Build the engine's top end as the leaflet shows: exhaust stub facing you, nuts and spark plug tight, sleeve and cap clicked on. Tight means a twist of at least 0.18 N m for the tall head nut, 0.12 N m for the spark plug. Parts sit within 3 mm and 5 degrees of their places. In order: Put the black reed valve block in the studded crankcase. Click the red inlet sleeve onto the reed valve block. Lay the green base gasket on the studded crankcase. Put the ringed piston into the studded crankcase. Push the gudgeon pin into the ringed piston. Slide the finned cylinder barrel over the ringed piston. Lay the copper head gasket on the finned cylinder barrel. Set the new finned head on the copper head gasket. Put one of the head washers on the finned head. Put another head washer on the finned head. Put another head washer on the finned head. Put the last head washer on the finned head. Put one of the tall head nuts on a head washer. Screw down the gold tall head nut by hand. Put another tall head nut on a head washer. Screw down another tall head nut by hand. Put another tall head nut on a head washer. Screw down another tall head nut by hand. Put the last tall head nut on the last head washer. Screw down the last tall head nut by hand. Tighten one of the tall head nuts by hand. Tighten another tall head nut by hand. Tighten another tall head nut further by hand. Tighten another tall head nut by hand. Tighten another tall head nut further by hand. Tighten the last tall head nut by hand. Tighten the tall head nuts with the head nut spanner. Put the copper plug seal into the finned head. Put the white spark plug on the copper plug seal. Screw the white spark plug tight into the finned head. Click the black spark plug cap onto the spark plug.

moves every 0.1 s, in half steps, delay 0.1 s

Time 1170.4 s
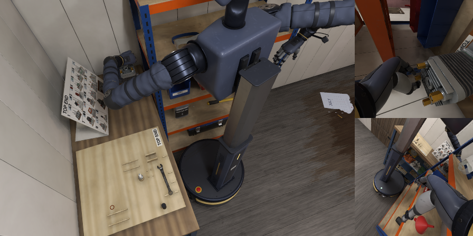C556 R647723491500600500412500452096t515488623i521606624m504606625r487607622l472604602e669623449 L421736516473564572407500464014t517472624i515432626m507455564r490459559l477459552e430685401

Lt499501501m500502505r500501505l501501505
Lm500501504r500500505l501500504
Lt499499500m500500502l501500504
Lm500500502r500500502
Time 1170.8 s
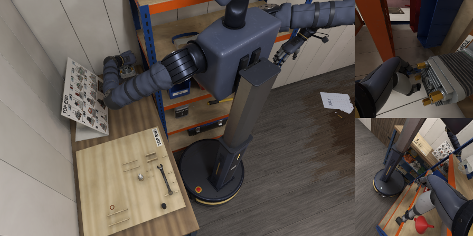C556 R647723491500600500412500452096t515488623i521606624m504606625r487607622l472604602e669623449 L421736516473564572407500464017t516476625i515430626m507458572r490460565l478461558e430685401

Lm500499502
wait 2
L502506501500492500500
L503512503500484500500
L503510503500480500500
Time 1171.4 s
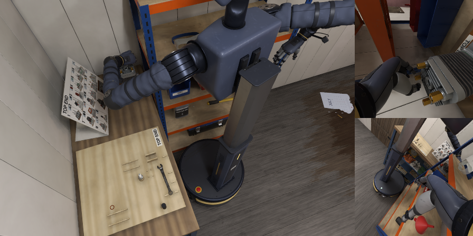C556 R647723491500600500412500452096t515488623i521606624m504606625r487607622l472604602e669623449 L421736516471564571407500462017t515475625i515430626m507457574r490460566l478461560e430686401

L502504501500480500500
L502500500500488500500
hold
hold
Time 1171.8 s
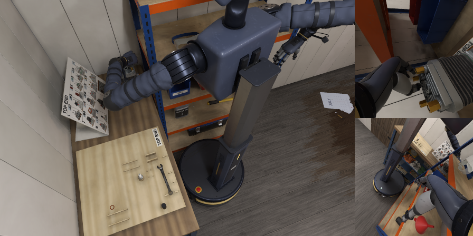C556 R647723491500600500412500452096t515488623i521606624m504606625r487607622l472604602e669623449 L421738516463565567413500451017t515475625i515430626m507457574r490460566l478461560e430685399

hold
hold
L502500500500498502500
L502500501
hold
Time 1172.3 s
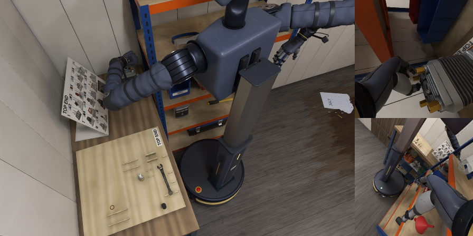C556 R647723491500600500412500452096t515488623i521606624m504606625r487607622l472604602e669623449 L421738516462564566413500450017t515475625i515430626m507457574r490460566l478461560e430685399

hold
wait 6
Lt500495500i500507500
hold
Lt500495500i500507500
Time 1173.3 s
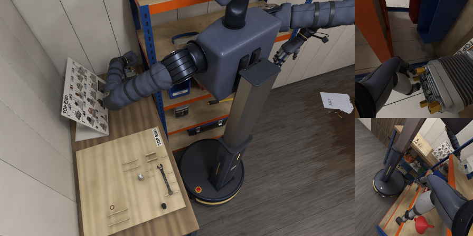C556 R647723491500600500412500452096t515488623i521606624m504606625r487607622l472604602e669623449 L421737517461564566413500450013t515473625i515434626m507457574r490460566l478461560e430685399

Lt500495500i501507500
Lt500496500i501507500
Lt500495500i501507500
Lt500495500
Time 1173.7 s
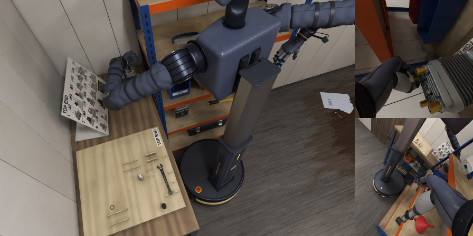C556 R647723491500600500412500452096t515488623i521606624m504606625r487607622l472604602e669623449 L421737517461564566413500450004t515468625i516441626m507457574r490460566l478461560e430685399

Lt500495498i501507497
Lt500491496i501511495m500500498r500500497l500500498
Lt501487495i502515494m500500497l501500497
Lm500500497r500500497
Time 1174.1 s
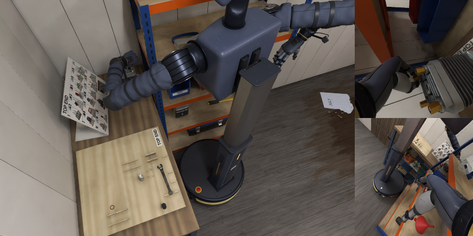C556 R647723491500600500412500452096t515488623i521606624m504606625r487607622l472604602e669623449 L421738517462564566413500450002t515467624i516443626m507456573r490460565l478460558e430685399

Lm500500497r500500497l501499498
Lm500500497r500500497l501500498
Lm500500497r500500497l500500498
hold
Lm500500497r500499497l500500498
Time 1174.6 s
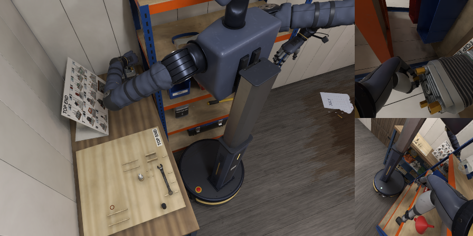C556 R647723491500600500412500452096t515488623i521606624m504606625r487607622l472604602e669623449 L421738517462564566413500450001t515466624i516444626m507456568r490460560l479460555e430685399

hold
L498500499498508500500t502478492i504523490m500500497l500499498
L495500497498524500500t504465483i507535480m500499498r500499499
L495500497500534500500t505462480i508538476
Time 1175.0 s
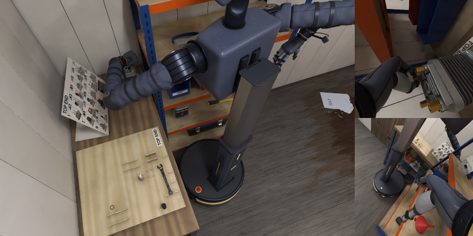C556 R647723491500600500412500452096t515488623i521606624m504606625r487607622l472604602e669623449 L421737517465564568411499454000t516464624i517445625m507456565r490459558l478460552e430685400

L495502497500536500500t504465481i507536476m500499499r499499499l500499499
L498500499500528500500r499499499
L500500498500514500500i508537476r499499499
Lm500500499
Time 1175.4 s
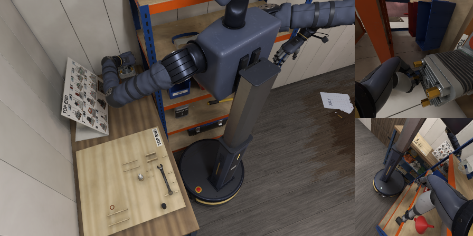C556 R647723491500600500412500452096t515488623i521606624m504606625r487607622l472604602e669623449 L421737517480564574403499475000t517462623i516445625m507455564r490458557l477458551e431687405

hold
Lt502466482i509539475r500499499
L500502500500510500500
L500502500500524498500
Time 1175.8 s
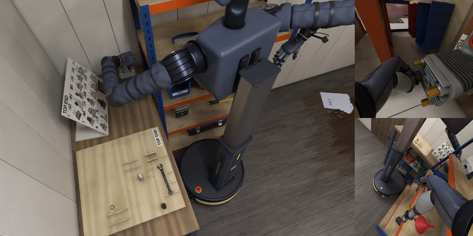C556 R647723491500600500412500452096t515488623i521606624m504606625r487607622l472604602e669623449 L421737516481564574403499476000t517462623i516444626m507455563r490457556l477458551e431687405

L500500500500526498500t502467482i509540474
hold
Lt503467481i509541474
L504504499500502500500
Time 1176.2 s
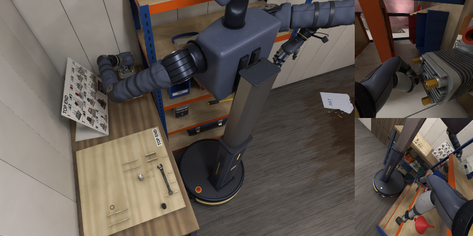C556 R647723491500600500412500452096t515488623i521606624m504606625r487607622l472604602e669623449 L420737516491564576401500489000t518460622i516443626m508455563r490457556l477458551e431686410

hold
hold
L502504500498516500500
L500502500498530500500
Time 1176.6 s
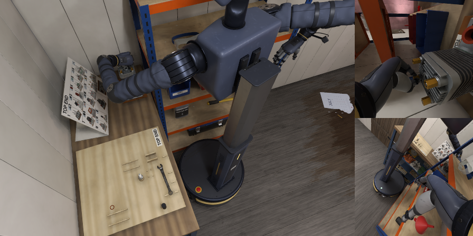C556 R647723491500600500412500452096t515488623i521606624m504606625r487607622l472604602e669623449 L420737516493564577400500491000t518460622i516442626m508455563r490457556l477458551e432686411

L500502500500522500500
L504502499
Lt500468482i508538476
Li509541474
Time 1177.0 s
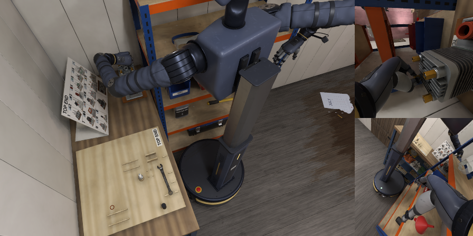C556 R647723491500600500412500452096t515488623i521606624m504606625r487607622l472604602e669623449 L420737517502564577400499503000t522459622i516445625m507454564r490457556l477458551e432685417

Li509539475
L498500500500500500500
hold
Li509540474
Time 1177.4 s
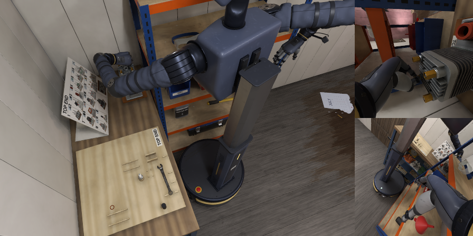C556 R647723491500600500412500452096t515488623i521606624m504606625r487607622l472604602e669623449 L420736516502564577400499504000t523457621i516445626m507455563r490457556l477458551e432685417

L502502501
hold
L500500500
hold
hold
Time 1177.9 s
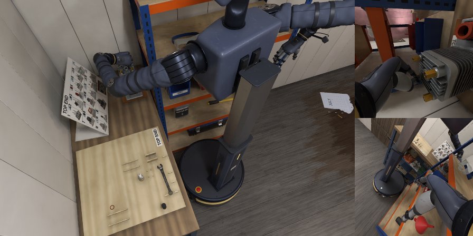C556 R647723491500600500412500452096t515488623i521606624m504606625r487607622l472604602e669623449 L420736517502564577400499503000t523456621i516445626m507455563r490457556l477458551e432685418

hold
Lt498480490i506529486
Lt499495498i501507498l500500499
Lt500501500i500499500l499500500
Lt500502500i500499499l499500500
Lt499504500i500496499m500500501r500500501l500500501
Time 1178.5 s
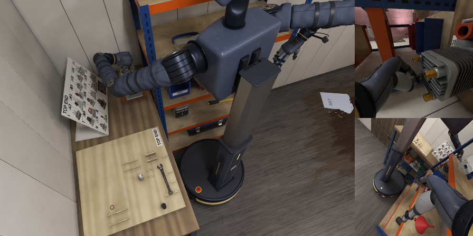C556 R647723491500600500412500452096t515488623i521606624m504606625r487607622l472604602e669623449 L420736516502564577400499503000t524457621i516442627m507455563r490457556l477458551e432685417

Lt496511501i499491499m500501504r500501503l501501503
Lt493519502i499487499m500500504r500502505l501502504
Lt492517503i499491500m499502507r500501503l501501503
Lt496507502i500497500m499500504r500503504l502502503
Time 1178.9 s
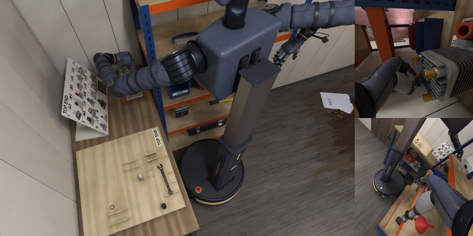C556 R647723491500600500412500452096t515488623i521606624m504606625r487607622l472604602e669623449 L420737517502564577400499503010t520469623i515433625m507455566r490458559l477460554e432685417

Lt498500501m499499504r500502504l501501503
Lm500500502l501500504
Lm500500502r500500502l501500502
Lm500500502r500500502l501500502
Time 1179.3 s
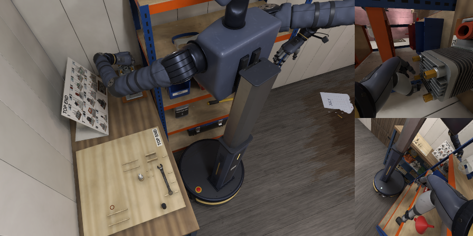C556 R647723491500600500412500452096t515488623i521606624m504606625r487607622l472604602e669623449 L420736517502564577400499503018t516476625i515430625m506456571r490461564l478461558e432685417

Lm500500502l500500501
Lr500499501
Lr500499501
Lm500500501
L502502500502498500500
L506506499506488499500
L510510498512476499500
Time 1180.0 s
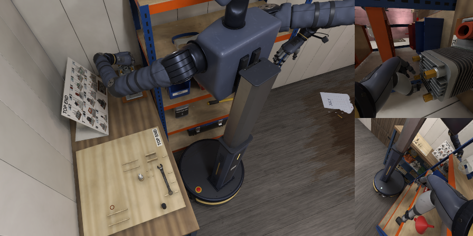C556 R647723491500600500412500452096t515488623i521606624m504606625r487607622l472604602e669623449 L420737517502563577400499503018t515476625i515430625m506457574r490460566l479461560e432685417

L507508496515472501500
L505502495515472501500
L503500497515472503500
L504502501513472503500
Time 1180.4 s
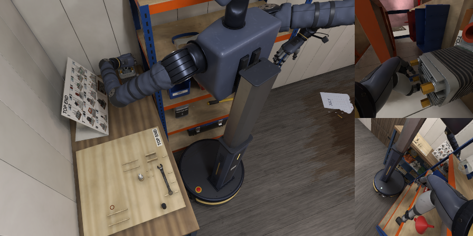C556 R647723491500600500412500452096t515488623i521606624m504606625r487607622l472604602e669623449 L421738516486556582401500483017t515476625i515430625m506457574r490460566l479461560e434690406

L504502501513474503500
L504502499511476504500
L502500500507486503500
hold
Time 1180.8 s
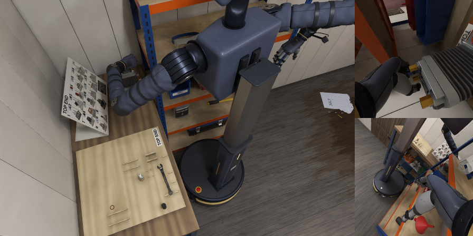C556 R647723491500600500412500452096t515488623i521606624m504606625r487607622l472604602e669623449 L421738516468548582407500464017t515476625i515430625m506457574r490460566l479461560e437694397

hold
L500502500
hold
hold
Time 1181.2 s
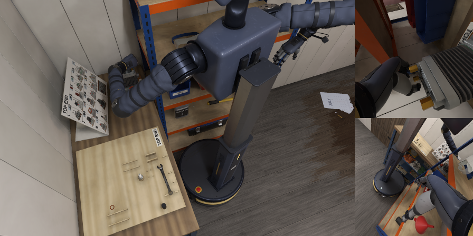C556 R647723491500600500412500452096t515488623i521606624m504606625r487607622l472604602e669623449 L421738516467547582407500463017t515476625i515430625m506457574r490460566l479461560e437695397

hold
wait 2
Lt500495500i500504500
hold
Lt500495500i500504500
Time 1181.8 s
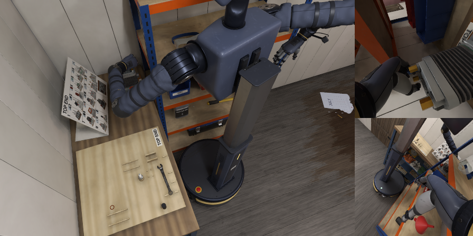C556 R647723491500600500412500452096t515488623i521606624m504606625r487607622l472604602e669623449 L421738516467547582407500463014t515473625i515432625m506457574r490460566l479461560e437695397

Lt500495500i500505500
hold
Lt499495500i500505500
Lt499495500i500505500
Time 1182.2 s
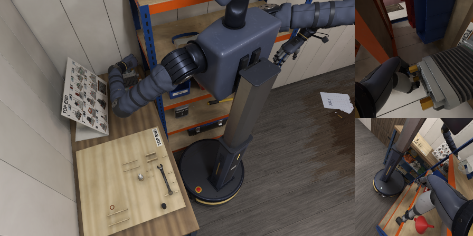C556 R647723491500600500412500452096t515488623i521606624m504606625r487607622l472604602e669623449 L421738516467547582407500463006t516468625i515437625m506456574r490460566l479461560e437695397

Lt499500500i501505500
Lt500501499i501505500
Lt500496499i500502500
Lt501490498i501505498m500500499r500500499l500500499
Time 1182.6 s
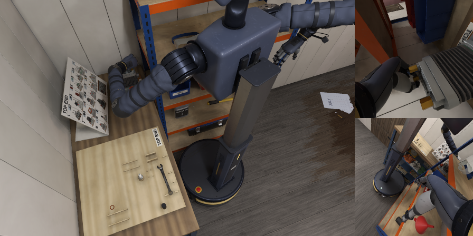C556 R647723491500600500412500452096t515488623i521606624m504606625r487607622l472604602e669623449 L421738516467547582407500463004t515468625i516442626m506456574r490460566l479461560e437695397

Lt501485496i501509496m500500497r500500497l501500497
Lt502484495i502512495
Lt501485495m500500497r500500497l501499497
Lm500500497r500500497l501500497
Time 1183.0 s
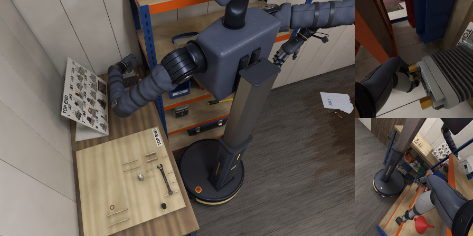C556 R647723491500600500412500452096t515488623i521606624m504606625r487607622l472604602e669623449 L421738516467547582407500463001t515465624i516442625m506456572r490460563l479461557e437695397

Lm500500497r500500497l500500498
Lm500500497r500500497l500500498
hold
Lm500500497r500499497l500499498
hold
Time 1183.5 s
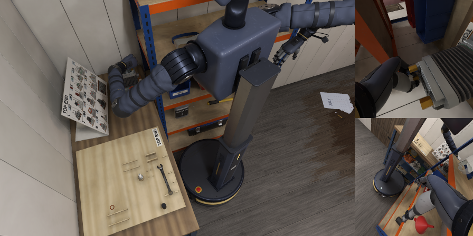C556 R647723491500600500412500452096t515488623i521606624m504606625r487607622l472604602e669623449 L421738516467547582407500463001t515465625i516442625m506456568r490460559l479460554e437695397

Lm500500497l500499498
L500500500500508500500t503476491i504521491m500499498r499498499l500499499
L498500499500524500500t505464482i507533482e495494524
L498500499500534500500t506460478i508536478
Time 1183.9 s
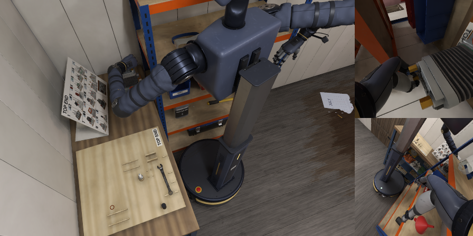C556 R647723491500600500412500452096t515488623i521606624m504606625r487607622l472604602e669623449 L421738516469547582406500465001t515465624i516442625m506456564r490459557l478459552e437695397

L498500500500538500500i508537478m500500499r500499499
L500500500500530500500l500500499
Li508537477
hold
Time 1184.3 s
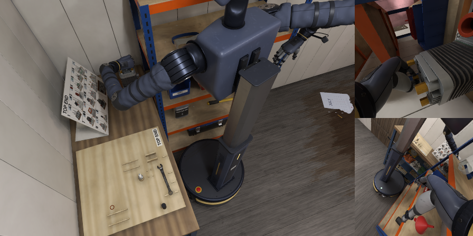C556 R647723491500600500412500452096t515488623i521606624m504606625r487607622l472604602e669623449 L420738517489547588401500488000t516463624i516442625m507455563r490457556l478459551e436693406

hold
hold
L501498498500500500500
hold
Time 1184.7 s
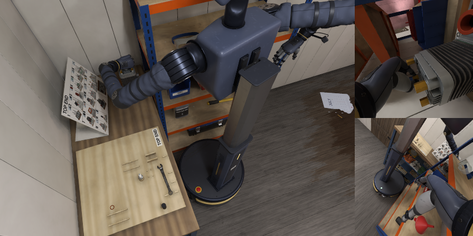C556 R647723492500600500412500453096t515488623i521606624m504606625r487607622l472604602e669623449 L420738517490547588401500489000t515463624i516444624m507455563r490457556l478459551e436693407

hold
Li507533479
hold
Lt505467481i506529482
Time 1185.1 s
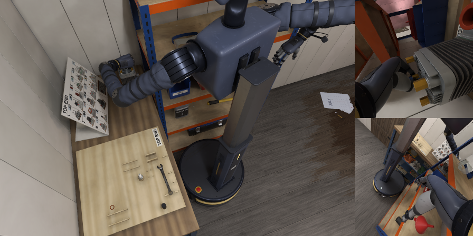C556 R647723492500600499412500453096t515488623i521606624m504606625r487607622l472604602e669623449 L420738519491546588401500489000t515459622i517449623m507455563r490457556l478459551e436693409

hold
Lt505470484i506527484
Lt502485494i502513494
Lt501500500i500500499
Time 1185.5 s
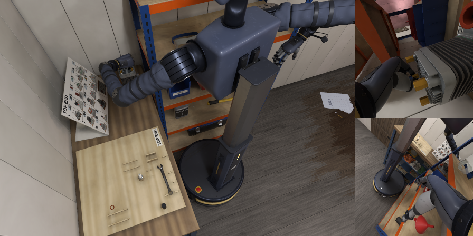C556 R647723492500600499412500453096t515488623i521606624m504606625r487607622l472604602e669623449 L420738519491546588401500489000t515458622i517449623m507455563r490457556l478459551e436693409

Lt500501500i500499500
Lt501501499i500498499
Lt501500498i500499499
Lt501508499i499491500m500500502r500501502l500501501
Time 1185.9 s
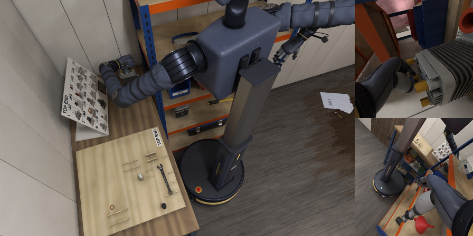C556 R647723491500600500412500452096t515488623i521606624m504606625r487607622l472604602e669623449 L421737518491546588401500490000t514465624i516444624m507455563r490457556l478459551e436693408

Lt501510500i499487501m500499504r500500504l501502505
Lt501511501i499486501m500501504r500501504l501501504
Lt501505501i500495501m500502507r500502506l501502504
L500500500t500501501i500500501m500502507l500501504
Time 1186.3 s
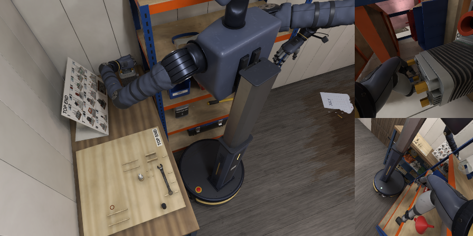C556 R647723491500600500412500452096t515488623i521606624m504606625r487607622l472604602e669623449 L421738517491547588401500489017t515475623i515431625m507455567r490458560l478460554e436693407

Lr500500503
L500500500r500500502l500499503
Lr500500502
hold
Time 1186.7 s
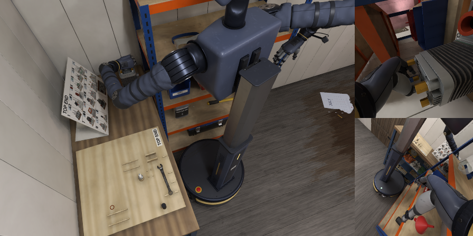C556 R647723491500600500412500452096t515488623i521606624m504606625r487607622l472604602e669623449 L421738517490547588401500489017t515476624i515430626m507457573r490459564l478461559e436693407

hold
L501500498496488499500
L505500497492474500500
L506500499492468500500
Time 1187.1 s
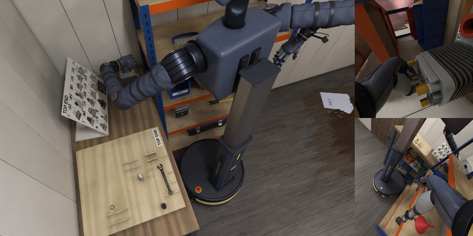C556 R647723491500600500412500452096t515488623i521606624m504606625r487607622l472604602e669623449 L421738517485549586401500483017t515476624i515430626m507457574r490459566l478461560e436693406

L506498499491468498500
L504498501491470496500
L505498503491470496500
L503498503493468496500e478472487
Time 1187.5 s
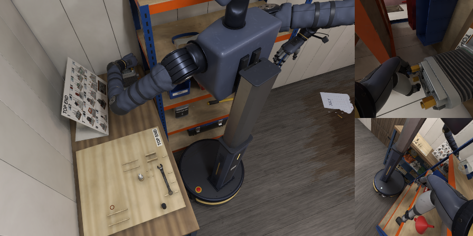C556 R647723491500600500412500452096t515488623i521606624m504606625r487607622l472604602e669623449 L421738516467555577408500460017t515476624i515430626m507457574r490459566l478461560e435692399

L503498503493468496500
L502498501493470496500e480470501
L504498501493474496500e494490501
L504498501497482497500
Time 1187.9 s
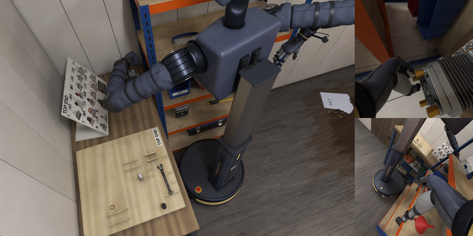C556 R647723491500600500412500452096t515488623i521606624m504606625r487607622l472604602e669623449 L421738517452560564420499441017t515476624i515430626m507457574r490459566l478461560e430685397

L500498502500490498500
L498500500
hold
hold
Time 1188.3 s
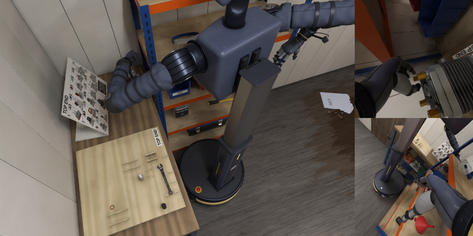C556 R647723491500600500412500452096t515488623i521606624m504606625r487607622l472604602e669623449 L421737517449561560424500435017t515476624i515430626m507457574r490459566l478461560e431686397

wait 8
Lt500495500i500506500
hold
Lt500495500i500506500
Lt500496500i500506500
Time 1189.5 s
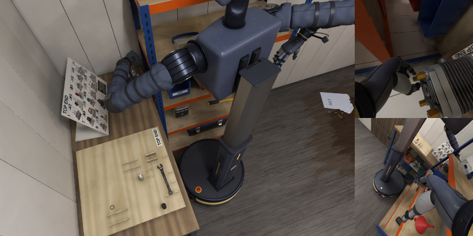C556 R647723491500600500412500452096t515488623i521606624m504606625r487607622l472604602e669623449 L421738517449561560424500436011t515472624i515435626m507457574r490459566l478461560e431686397

Lt500496500i501506500
Lt500496500i501507500
Lt500496500i501507500
Lt500498500i500502499
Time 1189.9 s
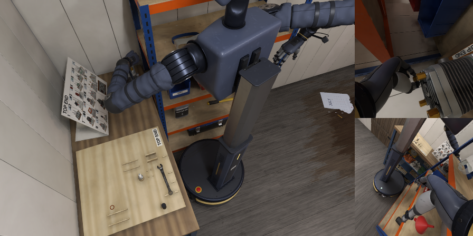C556 R647723491500600500412500452096t515488623i521606624m504606625r487607622l472604602e669623449 L421738517449561560424500436004t515468624i516441626m507457574r490459566l478461560e431686397

L500502500t500495498i501506497
Lt501490497i502511496m500500498r500500497l501500498
Lt501487496i502515495m500500497
Li502514495m500500497r500500497l501500497
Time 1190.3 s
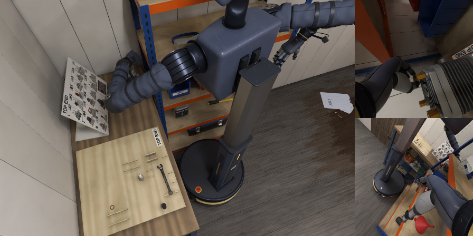C556 R647723491500600500412500452096t515488623i521606624m504606625r487607622l472604602e669623449 L421738517449561560424500436002t515467624i516443626m507457573r490459565l478461559e431687397

Lt501487496m500500497r500500497
Lm500500497l501500498
Lm500500497r500500497l501500498
L500500498498508500500t503477491i504523490m500500497l500500498
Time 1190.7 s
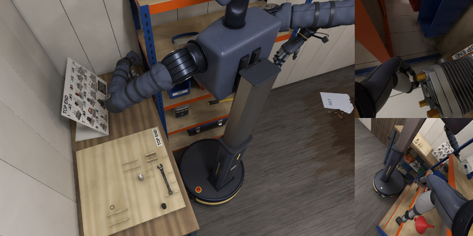C556 R647723491500600500412500452096t515488623i521606624m504606625r487607622l472604602e669623449 L421738517449561560424500436001t515467624i516444626m507457570r490459562l479461556e431687397

L497502497498518500500t505465482i507534480m500500497r500499497l500500498
L495502497500524500500t506461479i508537476m500500497l500499498
L494502499500530500500i507535477r500499498l500499498
L494502499500534500500t504466481m500499498
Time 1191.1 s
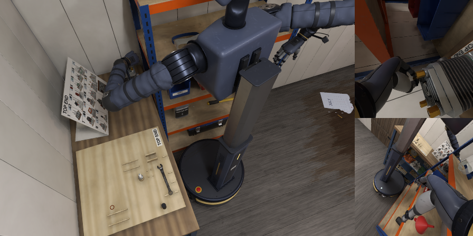C556 R648723491500600500412500452096t515488623i521606624m504606625r487607622l472604602e669623449 L421738516456561565417499444000t516462623i517447625m507456566r490459558l479460553e429684398

L496502501500526500500r499499499l500499499
Li508537476m500499499r499499499l500499499
hold
hold
